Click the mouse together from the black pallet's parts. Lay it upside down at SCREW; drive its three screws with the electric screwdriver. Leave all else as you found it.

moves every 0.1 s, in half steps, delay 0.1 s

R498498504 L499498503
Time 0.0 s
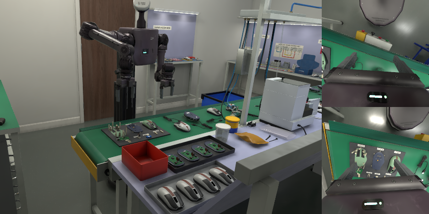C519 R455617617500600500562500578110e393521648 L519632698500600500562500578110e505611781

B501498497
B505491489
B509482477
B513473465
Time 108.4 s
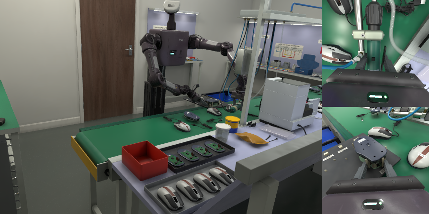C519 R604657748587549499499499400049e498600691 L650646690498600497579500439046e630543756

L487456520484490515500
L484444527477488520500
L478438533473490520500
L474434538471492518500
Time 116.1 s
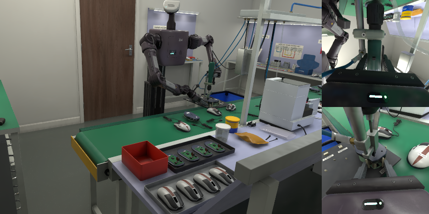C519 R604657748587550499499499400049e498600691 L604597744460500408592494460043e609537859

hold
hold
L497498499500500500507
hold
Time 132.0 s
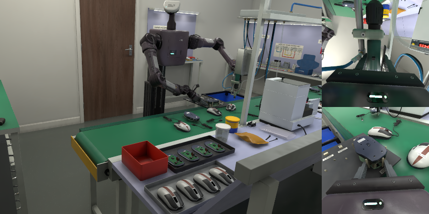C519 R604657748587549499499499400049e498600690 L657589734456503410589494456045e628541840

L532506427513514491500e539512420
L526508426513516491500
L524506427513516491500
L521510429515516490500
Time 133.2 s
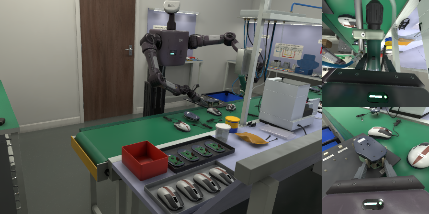C519 R604657748587549499499499400049e498600691 L656606699442562447565495424045e641526792

L468546480528502470500
L473548484526500471500e489492445
L479548485526498474500e490504447
L484546486524496475500e489510445
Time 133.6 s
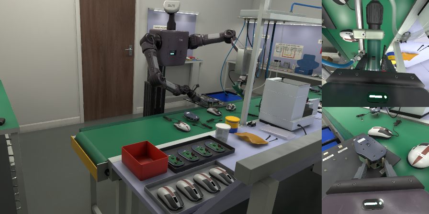C519 R604657748587549499499499400049e498600691 L650618694459583463563496422045e638521782

L487546487523494476500e486510445
L488544489521494477500e483516440
L489534490516496480500e485518450
L491520494512498485500e488516463
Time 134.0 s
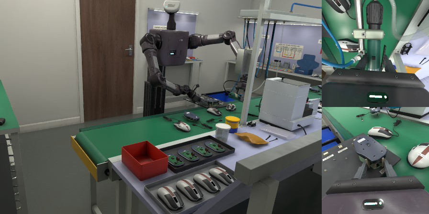C519 R604657748587549499499499400049e498600691 L648630691476594477565498424045e636523771

L494506499507500493500
L497498502
L497494502
hold
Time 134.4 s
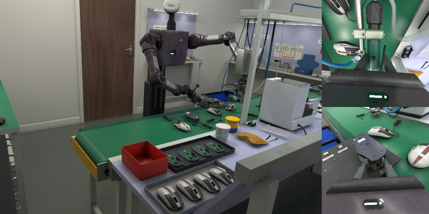C519 R604657748587549499499499400049e498600691 L647632691480596480566498425045e634524766

hold
L498494501502500499500
hold
L497492502
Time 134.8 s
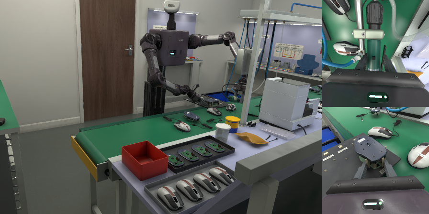C519 R604657748587549499499499400049e498600691 L647632691481596481566498425045e634524766

L497492502
hold
hold
hold
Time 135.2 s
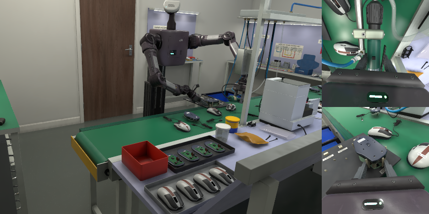C519 R604657748587549499499499400049e498600691 L647632691481596481566498425045e634524766

hold
hold
hold
hold
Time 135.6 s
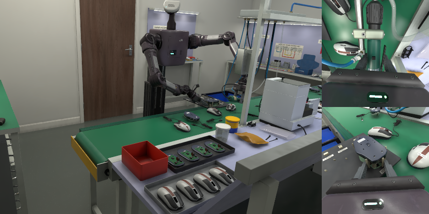C519 R604657748587549499499499400049e498600691 L647632691481596481566498425045e634524766

hold
hold
hold
hold
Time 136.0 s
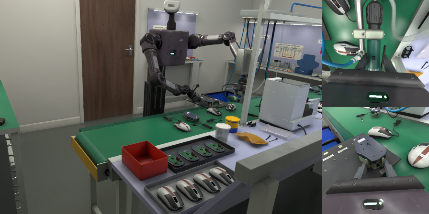C519 R604657748587549499499499400049e498600691 L647632691481596481566498425045e634524766

hold
hold
hold
hold
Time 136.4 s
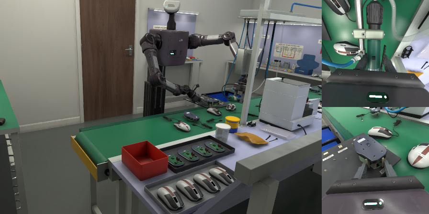C519 R604657748587549499499499400049e498600691 L647632691481596481566498425045e634524766

hold
hold
hold
hold
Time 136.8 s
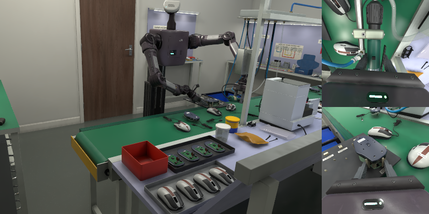C519 R604657748587549499499499400049e498600691 L647632691481596481566498425045e634524766

hold
L497502499503496498500
L499514498506492494500
L500528496511488491500e492534472
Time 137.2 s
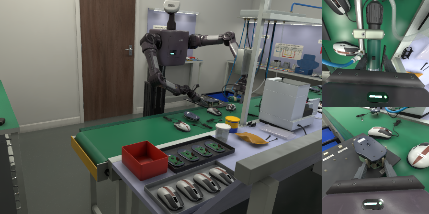C519 R604657748587549499499499400049e498600691 L647634691482597482567499426045e634525766

L500538493514486489500e489544464
L500546496515484486500e483546459
L501546494515482486500e478548455
Re498502497 L498544494514484489500e473554455
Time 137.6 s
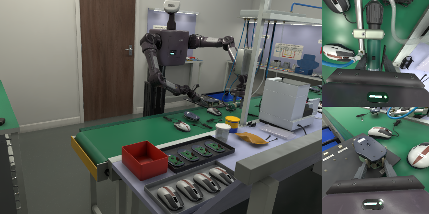C519 R604657748587549499499499400049e498600691 L648644689493599490575499434045e632533759

L498540494511488491500e472552461
L496536493506492494500e476548470
L494534494502496496500e480550480
L493528497
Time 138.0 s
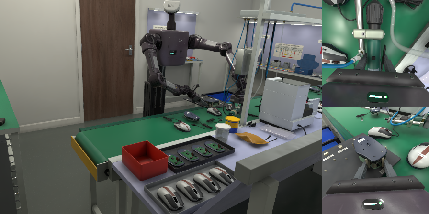C519 R604657748587549499499499400049e498600691 L648655687499600496580498441045e626546751

L492524498
L494516499
L496508500
L497502502
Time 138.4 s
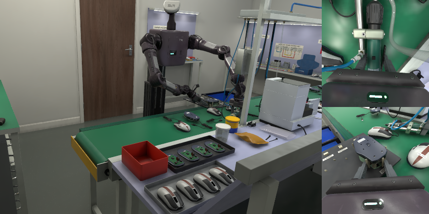C519 R604657748587549499499499400049e498600691 L647660686499600496580498441045e624550750

L497500502
hold
hold
hold
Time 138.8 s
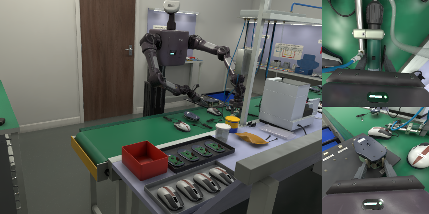C519 R604657748587549499499499400049e498600691 L647661686500600497580498440045e623551749

L497494502500500500500
hold
hold
hold
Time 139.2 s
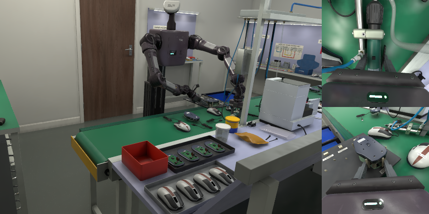C519 R604657748587549499499499400049e498600691 L647661687500600497580498440045e623551749

hold
hold
hold
hold
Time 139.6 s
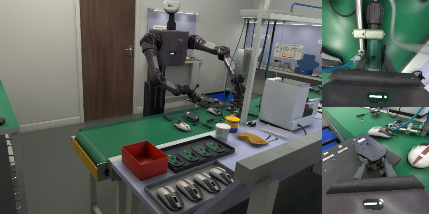C519 R604657748587549499499499400049e498600691 L647661687500600497580498440045e623551749

hold
hold
hold
hold
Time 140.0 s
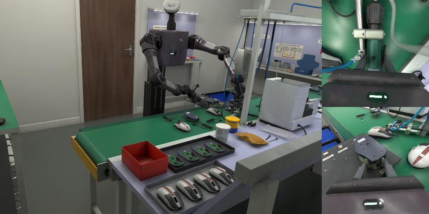C519 R604657748587549499499499400049e498600691 L647661687500600497580498440045e623551749

hold
L498500501500500500519
hold
hold
hold
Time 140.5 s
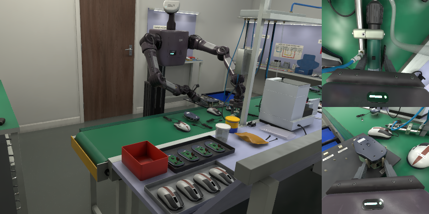C519 R604657748587549499499499400049e498600691 L647661686499600497580499441045e623552748

hold
hold
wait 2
L497496502
L497492502
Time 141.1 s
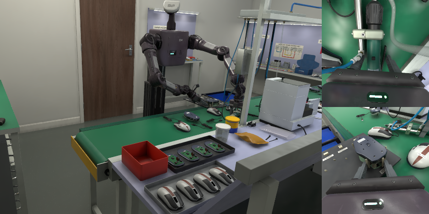C519 R604657748587549499499499400049e498600691 L648661687500600497580498440064e623552749

L497486502
L497476502
L498466501
L498462501
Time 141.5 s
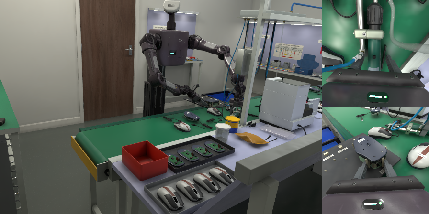C519 R604657748587549499499499400049e498600691 L647659687499600497580498440064e624550750

L498464504
L499460503
L499456506501502502500
L499452510
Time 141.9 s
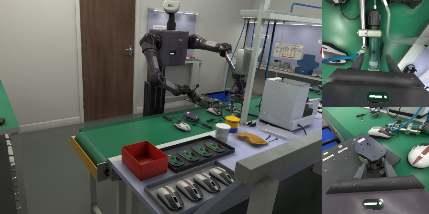C519 R604657748587549499499499400049e498600691 L648651687500600496580498440064e627544752

L498452516503498501500
L496458527508492497500
L493464538509488496500
L496468545511480498500
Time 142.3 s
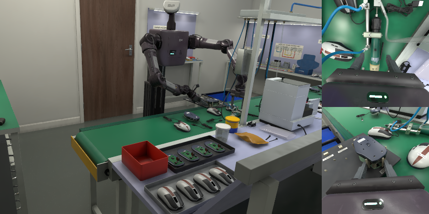C519 R604657748587549499499499400049e498600691 L648641691500600499581500442064e630538756

L499472550510472501500
L505476552508464505500
L509480551507458507500e518492531
L510484546504450507500e516496532
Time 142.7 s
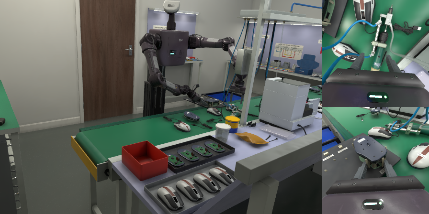C519 R604657748587549499499499400049e498600691 L649635702498600506593504464064e635534765

L507488541504442502500e514504533
L505492537503436498500e512508533
L507494533502434496500e514510536
L507494533502432496500e515508538
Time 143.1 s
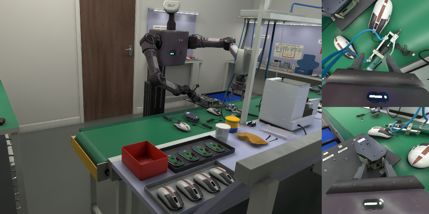C519 R604657748587549499499499400049e498600691 L651633710494600506600506502064e638534772

L508496535502430496500e512506537
L511496536501430494500e509496537
L513498539500432493500e511496543
L514498541498436494500e509500547
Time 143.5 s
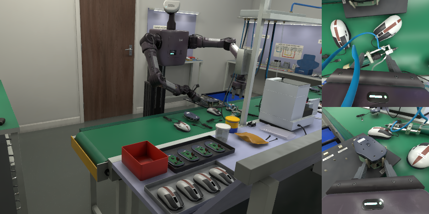C519 R604657748587549499499499400049e498599691 L654632719495600504582502557064e641535784

L518498543498440494500
L518500546500456496500
L519502547500476496500
L520502549
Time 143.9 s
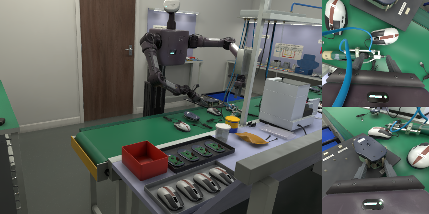C519 R604657748587549499499499400049e498599691 L658632727498600502556500583064e642535792

L517502549499498498500
L512502537499500498500
L509500525
L503500512
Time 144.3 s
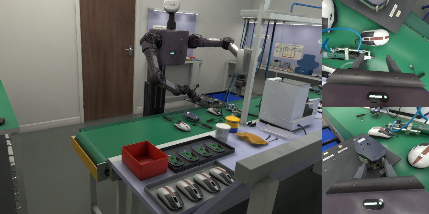C519 R604657748587549499499499400049e498599691 L662633737499600501553500585064e642536802

hold
hold
hold
hold
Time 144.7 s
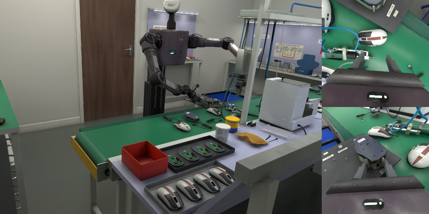C519 R604657748587549499499499400049e498599691 L663633739499600501553500585064e642536803

hold
hold
hold
hold
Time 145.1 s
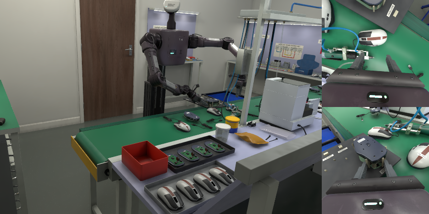C519 R604657748587549499499499400049e498599691 L663633739499600501553500585064e642536803

hold
hold
hold
hold
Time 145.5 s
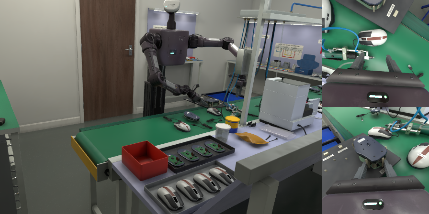C519 R604657748587549499499499400049e498599691 L663633739499600501553500585064e642536803

hold
hold
L490498507499512498528
L480498510499526498500
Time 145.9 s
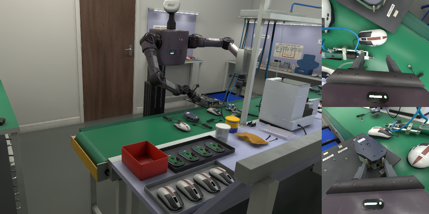C519 R604657748587549499499499400049e498599691 L662633739500600501556500583064e642536804

L470498517500542500500
L462498522500556500500
L457498525500564500500
L454498525499564498500e493490526
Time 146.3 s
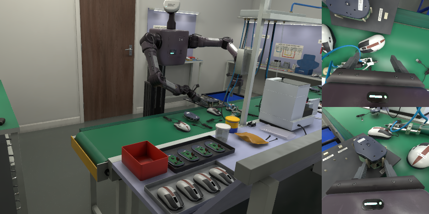C519 R604657748587549499499499400049e498599691 L656633743500600500580500560092e641536808

L454498525499564498500e494492528
L456496524500566500500
L457498525502566499500
L456500524502564499500
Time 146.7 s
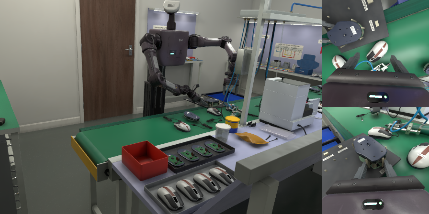C519 R604657748587549499499499400049e498600691 L646633748501600500599499515092e640535815

L454498525500564500500
L456498524500564500500
L456498524500566500500
L456498524500566500500
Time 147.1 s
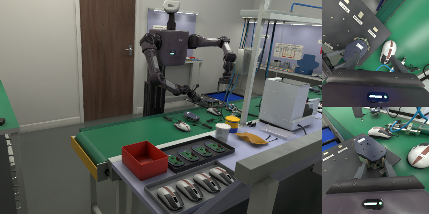C519 R604657748587549499499499400049e498600691 L637633753501600499594499466092e638536821

L455500527500564500500
L457502525500562500500
L464512518500550500500
L474524512500534500500
